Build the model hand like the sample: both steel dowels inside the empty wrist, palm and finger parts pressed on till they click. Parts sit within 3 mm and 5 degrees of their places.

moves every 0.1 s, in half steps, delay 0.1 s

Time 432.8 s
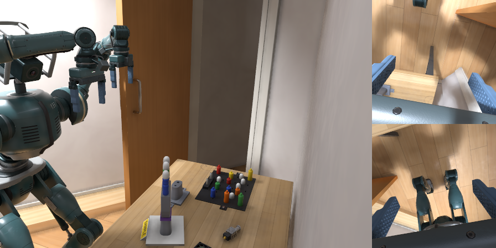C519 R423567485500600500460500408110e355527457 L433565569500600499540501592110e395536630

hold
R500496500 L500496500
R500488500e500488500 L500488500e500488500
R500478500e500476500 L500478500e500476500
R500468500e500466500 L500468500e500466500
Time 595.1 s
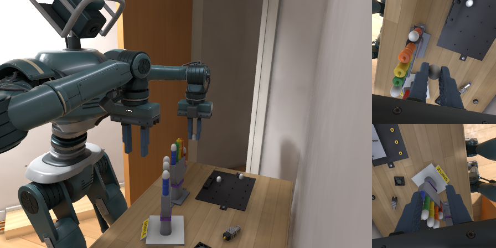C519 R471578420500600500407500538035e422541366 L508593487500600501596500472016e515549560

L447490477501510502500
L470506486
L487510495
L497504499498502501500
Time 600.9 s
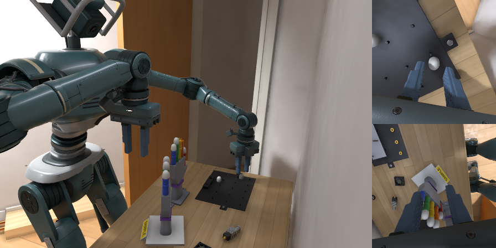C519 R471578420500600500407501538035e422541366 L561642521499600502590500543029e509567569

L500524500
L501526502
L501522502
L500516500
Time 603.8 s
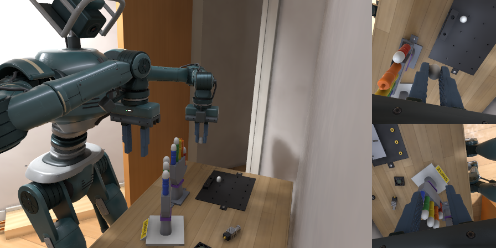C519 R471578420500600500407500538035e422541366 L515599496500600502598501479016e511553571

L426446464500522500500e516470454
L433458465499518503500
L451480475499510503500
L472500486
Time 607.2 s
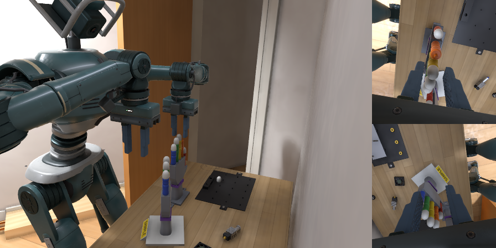C519 R471578420500600500407500538035e422541366 L499592489499600501593501463029e515549560

L544550575500526500500
L548566569500544500500e465520577
L552574558502554499500e468518563
L559578547502560499500e474520546
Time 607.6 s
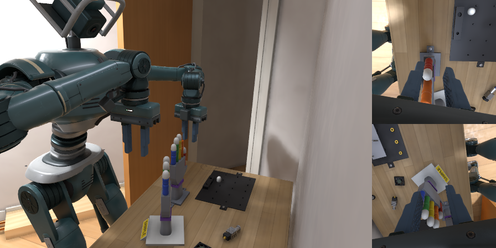C519 R471577420500600500407501538035e422541366 L508604505499600501581502441029e509553577

L565580536500564500500e481522527
L567582526500566500500e490518513
L570582516500564500500
L571582509499560498500
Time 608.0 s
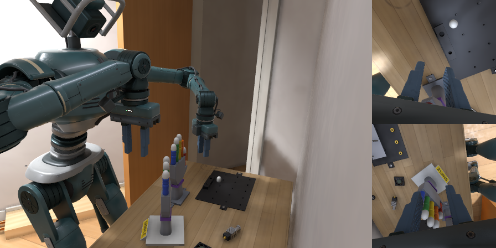C519 R471578420500600500407501538035e422541366 L522622513499600502545502411029e505558584

L567580505499552498500
L558574499499544498500
L540556498499526498500
L521536498500512500500
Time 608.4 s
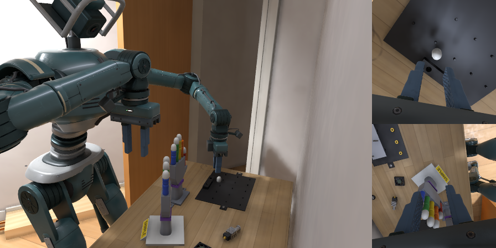C519 R471578420500600500407501538035e422541366 L536639515499600502510502401029e506563579

L509516496
hold
hold
hold
L498508501
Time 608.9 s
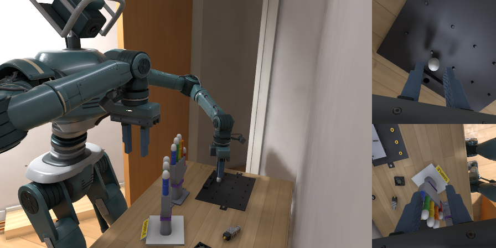C519 R471578420500600500407501538035e422541366 L538642514499600502507502400029e506565577

L498516501497498499500
L498522501
L500524500
L499522498
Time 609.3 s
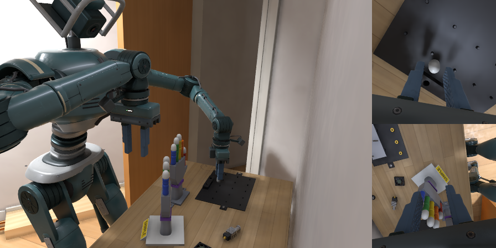C519 R471578420500600500407501538035e422541366 L537645515500600501508501400029e506567577

L499518498
hold
L501502502
L501500502500500500470
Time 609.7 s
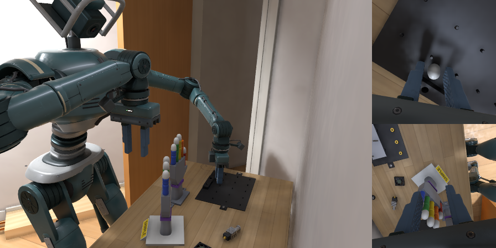C519 R471578420500600500407500538035e422541366 L537649515500600501508501400029e506568576

L500500500
hold
hold
hold
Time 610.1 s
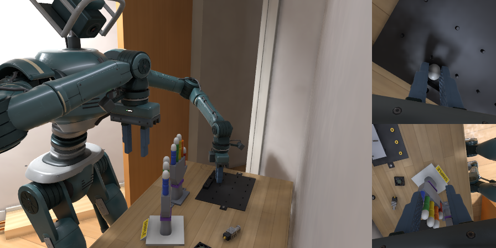C519 R471578420500600500407500538035e422541366 L537649515500600501508501400017e506568576

hold
L500486500
L497466499499496498500
L489440494499484498500
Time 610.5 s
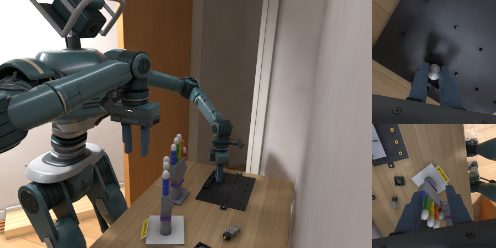C519 R471578420500600500407500538035e422541366 L537647515500600501508501400016e506568577

L475420487500472500500
L463410479501460502500e504466509
L452408474501452502500e507466501
L446410470501448502500
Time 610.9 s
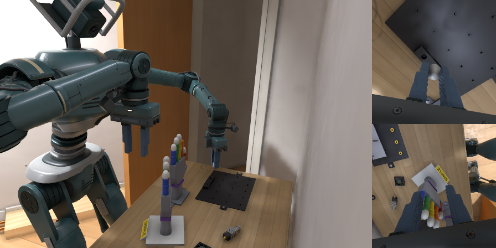C519 R471578420500600500407500538035e422541366 L531629511501600501532501405016e506562579

L444412469499444503500
L440414466499442503500
L439416467501442502500
L437418463501444502500
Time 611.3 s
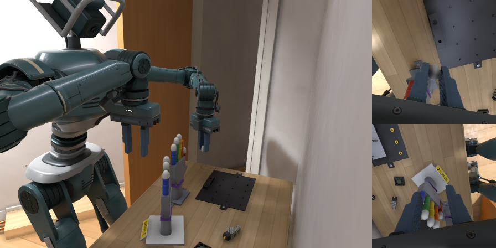C519 R471578420500600500407500538035e422541366 L518609503500600500569500427016e508557578

L437420463500448500500
L434428462500454500500e521466457
L438442465501464502500
L454472474501478502500
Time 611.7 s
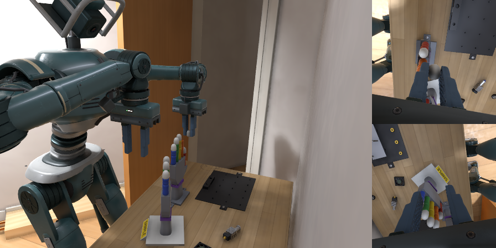C519 R471578420500600500407500538035e422541366 L504592495501600501590500457016e512550569

L474500485499490503500
L489508494
hold
hold
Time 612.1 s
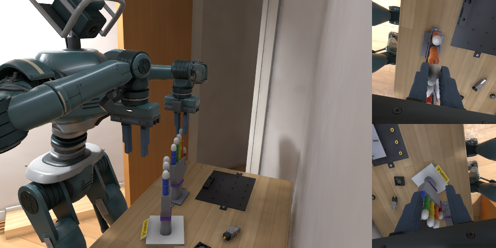C519 R471578420500600500407501538035e422541366 L499591492499600501593501463016e514549564

hold
L500510500
L501520502502500499500
L501522502
L500520500
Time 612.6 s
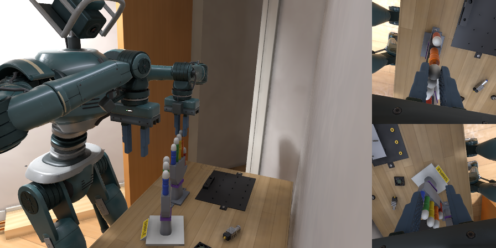C519 R471578420500600500407501538035e422541366 L499593492499600501593501463016e514550564

L500520500
L500520500
L500526500
L500528500
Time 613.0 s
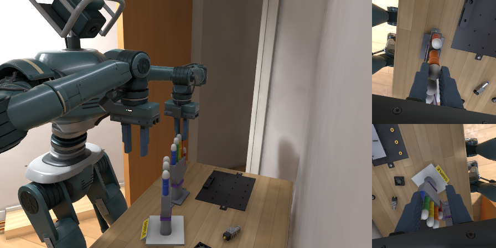C519 R470577420501600500407501538035e422541366 L499596492500600501593500464016e514551564

L498524501
hold
hold
L500510500
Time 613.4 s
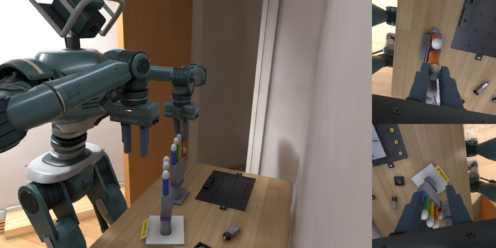C519 R470578420501600500407501538035e422541366 L499597492501600501593500464016e514552564

L498498501
L497496499
hold
hold
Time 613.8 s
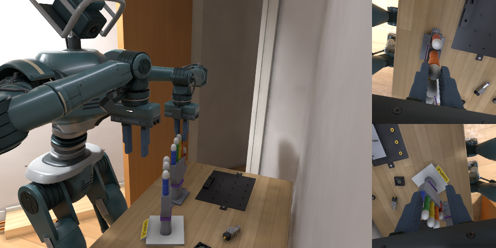C519 R471578420500600500407500538035e422541366 L499597492500600502593501463016e514552564

hold
L500496500500500500514
hold
hold
L500500500
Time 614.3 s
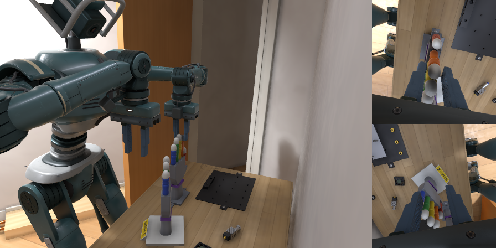C519 R471578420500600500407501538035e422541366 L499596492500600502593500463029e514552564

L500498500500500500529
L500492500
L499482503
L502470516
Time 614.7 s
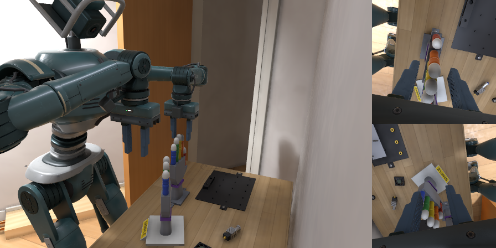C519 R471578420500600500407501538035e422541366 L499595492500600502593500463048e514551564

L504462535
L507468562
L510478580
L509486583
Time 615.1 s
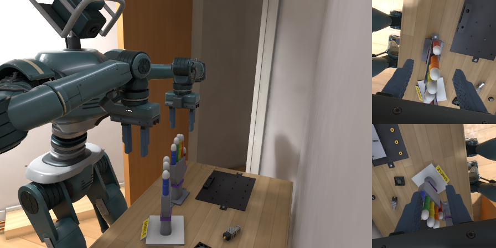C519 R471578420500600500407500538035e422541366 L500588500500600501593500463059e511548571

L507490575
L506494552
L504496531
L502498514
